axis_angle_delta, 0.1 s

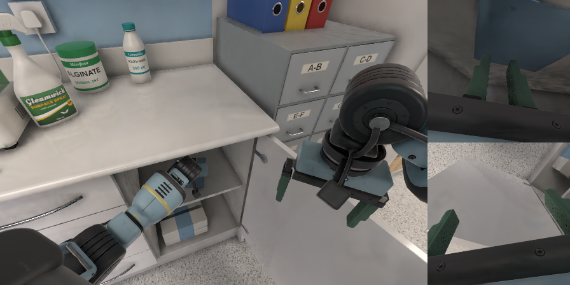R 473 -52 887, 0 0 -100, 0 100 0, 110. L 685 332 575, 59 26 -76, -43 90 -2, 22. Head 24 41. Camera 224 35 1205, 68 31 -66, 41 -91 0

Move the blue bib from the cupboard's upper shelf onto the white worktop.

right position: 0.0 0.0 0.0
left position: 1.5 0.6 -0.9; rotation: 0.00 0.00 -1.00 1.0
